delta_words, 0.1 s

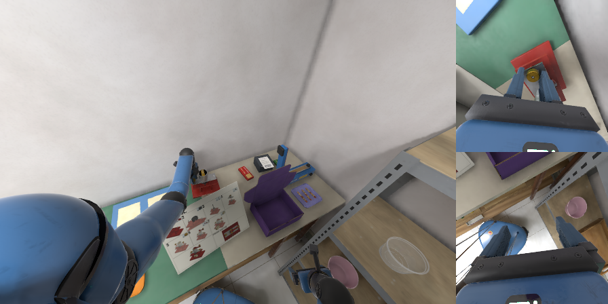R 294 726 124, 13 91 39, 98 -17 8, 94. L -224 792 605, 0 100 1, 36 -1 93, 32. Base. Camera 1765, 0 67 74, 100 0 0

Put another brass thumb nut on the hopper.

R away 1 L left 1 up 8 away 1 tipaway 0 B500500500
